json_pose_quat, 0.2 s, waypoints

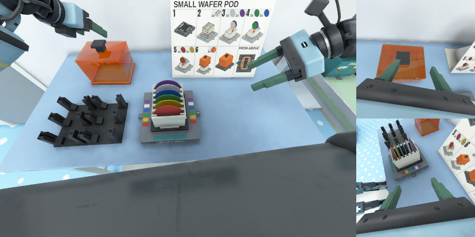R 445 -266 1008, 20 68 -70, 96 -28 0, 78. L 707 225 1030, 66 -22 -72, -31 -95 0, 78. Base. Head -8 60. Camera 192 -9 1257, 49 -7 -87, -14 -99 0
{"right": {"position": [0.445, -0.266, 1.008], "rotation": [0.230, -0.739, -0.552, -0.309], "gripper": 0.078}, "left": {"position": [0.707, 0.225, 1.030], "rotation": [0.058, 0.915, -0.146, 0.371], "gripper": 0.078}, "base": [0.000, 0.000, 0.000], "head": [-0.136, 1.053]}

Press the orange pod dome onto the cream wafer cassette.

{"right": {"position": [0.446, -0.266, 1.008]}, "left": {"position": [0.741, 0.245, 1.022], "rotation": [0.032, 0.923, -0.082, 0.375]}}
